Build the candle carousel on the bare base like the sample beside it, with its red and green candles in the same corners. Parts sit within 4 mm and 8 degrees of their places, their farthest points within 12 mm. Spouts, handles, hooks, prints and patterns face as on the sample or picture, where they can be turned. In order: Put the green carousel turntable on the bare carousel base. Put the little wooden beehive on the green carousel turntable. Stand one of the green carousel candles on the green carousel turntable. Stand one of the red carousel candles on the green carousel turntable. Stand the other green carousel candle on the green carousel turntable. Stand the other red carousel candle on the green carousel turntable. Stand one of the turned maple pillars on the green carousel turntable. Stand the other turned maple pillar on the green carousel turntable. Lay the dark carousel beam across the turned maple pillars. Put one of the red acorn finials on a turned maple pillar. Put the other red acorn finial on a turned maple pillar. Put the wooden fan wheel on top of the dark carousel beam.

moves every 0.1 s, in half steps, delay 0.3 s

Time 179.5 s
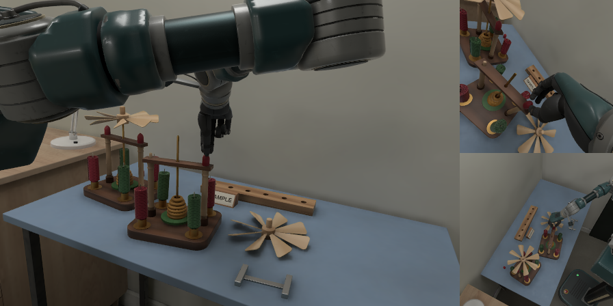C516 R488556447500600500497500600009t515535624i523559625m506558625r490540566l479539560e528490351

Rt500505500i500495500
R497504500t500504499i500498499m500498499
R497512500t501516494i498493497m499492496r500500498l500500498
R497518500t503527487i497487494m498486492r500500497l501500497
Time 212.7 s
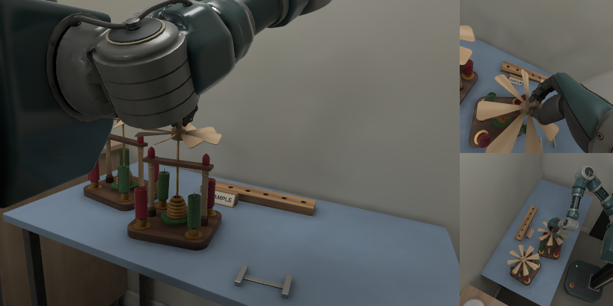C516 R470541452503600500568498574008t514533624i523554625m506557625r490543556l478541551e527469406

R497516499
R497514499
R497516497
R497500499500500500500
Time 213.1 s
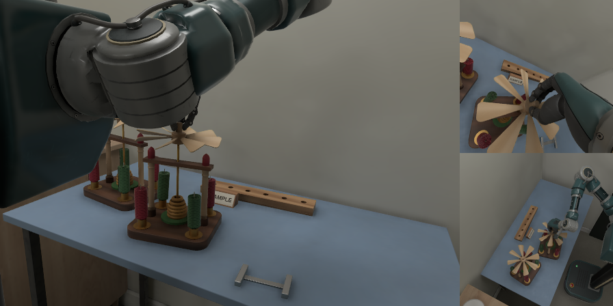C516 R470543452503600501568498574007t514533624i523554625m506556625r490543556l478541551e527470407

hold
hold
hold
hold
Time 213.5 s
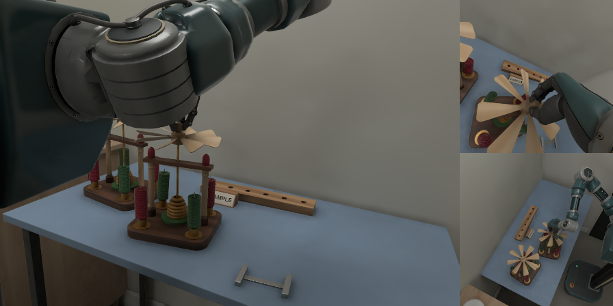C516 R470543452503600501568498574007t514533624i523554625m506556625r490543556l478541551e527470407

hold
Rt500509497i500498499m500494497
Rt500503499i500499500m500498499
Rt500499500i500501500m500501500
Rt500499500i500502500m500501500
Rt500498500i500502500m500502500
Rt500498500i500503500m500502500
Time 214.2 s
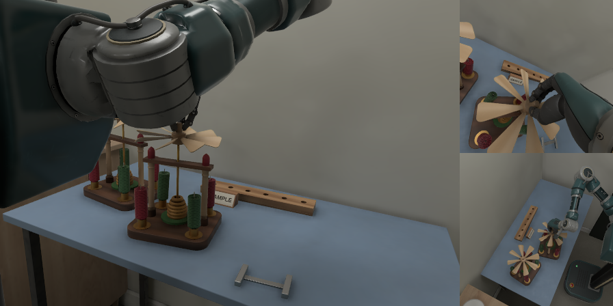C516 R470543452503600501568498574010t514532624i524554625m506558625r490543556l478541551e527470407

R497500497t500494500i500508500m500507500r500499501l500499501
Rt501490500i500515500m500512500r500498504
R497498499t501485500i500518500m500516500r500499503l500499504
Rt501484500i500518500m500517500r500499507
Rt500490500r500499505l501499506
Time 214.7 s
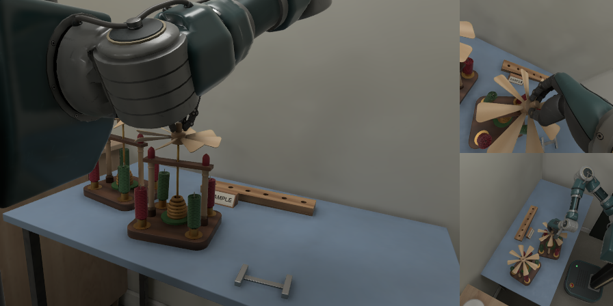C516 R470544452503600501568498574020t514527624i524560625m506563625r490542557l478541551e527470407

Rt500496500r500499505
Rr500500502l501499504
Rr500500502
hold
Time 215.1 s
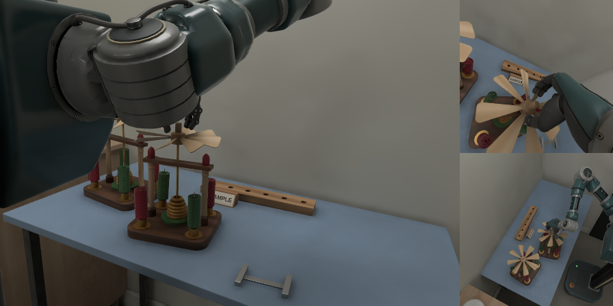C516 R470544452503600501568498574053t515512624i524580625m506580625r490541563l478540556e527470407

hold
R497496499
R497482499
R501464496
R515448489500494500500
R533438480500488500500
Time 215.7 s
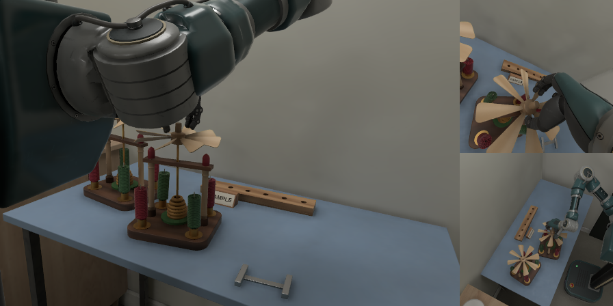C516 R470543452503600501568498574056t515511624i524581625m506582625r490540566l479539560e527470407

R558440472499482503500
R574450464499478503500e582508394
R578458463499476503500e578518387
R569462466501478502500
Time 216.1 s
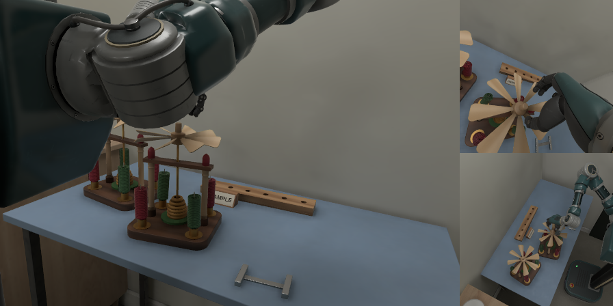C516 R474534451503600501564498576056t515511624i524581625m506582625r490540566l479539560e532467400

R550472474500484500500
R533482485498490501500
R515490493
R501496497500498500500
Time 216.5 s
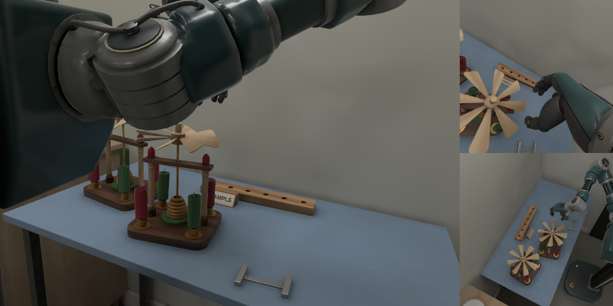C516 R491523443500600501550499586056t515511624i524581625m506582625r490540566l479539560e550471374

hold
hold
hold
hold
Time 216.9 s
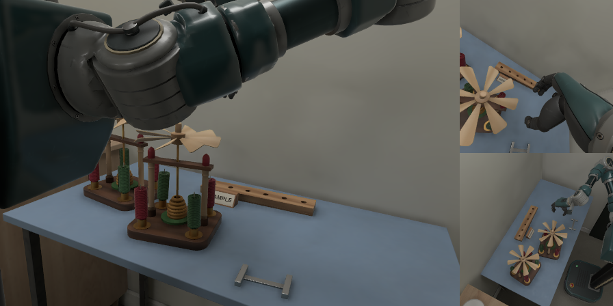C516 R494522442500600500547500588056t515511624i524581625m506582625r490540566l479539560e551473371

hold
R497498497
hold
hold
R497500499
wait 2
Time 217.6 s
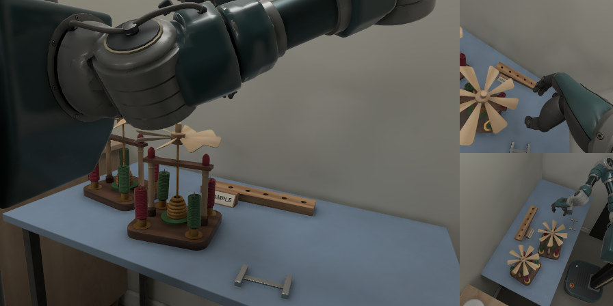C516 R494522441500600500547500588056t515511624i524581625m506582625r490540566l479539560e551473371

hold
hold
hold
hold
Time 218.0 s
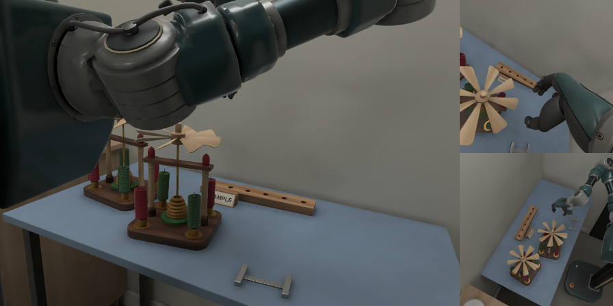C516 R494522441500600500547500588056t515511624i524581625m506582625r490540566l479539560e551473371

hold
hold
hold
hold
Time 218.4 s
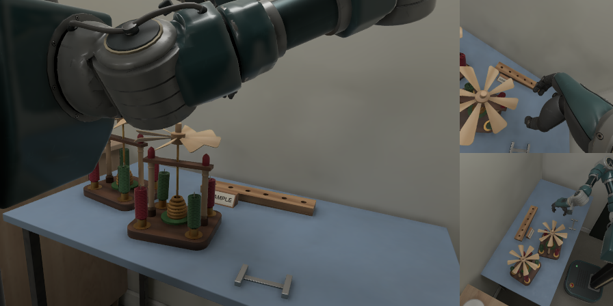C516 R494522441500600500547500588056t515511624i524581625m506582625r490540566l479539560e551473371

done
